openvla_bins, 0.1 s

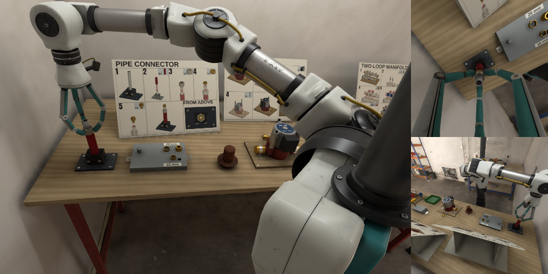R -359 -26 656, -9 80 59, 62 51 -60, 26, tips 0 -19 199, 17 10 199, -17 10 199. Camera 547, 9 -80 -60

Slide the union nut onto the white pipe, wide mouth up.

129 123 124 128 128 128 43 128 128 128 130 128 128 128 128 128
